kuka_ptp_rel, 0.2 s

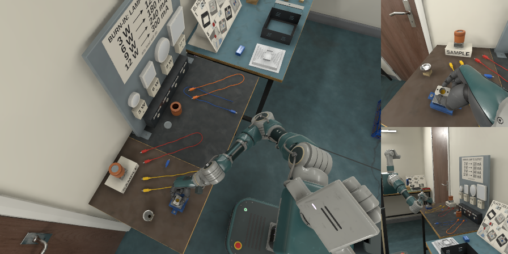R joints 26 41 -55 122 15 -54 92, 474 22 66, 10 65 -76, 99 -14 1, 10, tips 17 30 125, 15 66 125, 6 45 65, -10 42 58, -21 41 53. Torso joints 702. Base. Camera 299 145 1185, 18 -38 -91, -95 -29 -7

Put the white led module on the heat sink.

PTP_REL {A1 -0.48, A2 -0.09, A3 -0.08, A4 -0.51, A5 -0.48, A6 0.65, A7 -0.03}
GRIP(0.0)
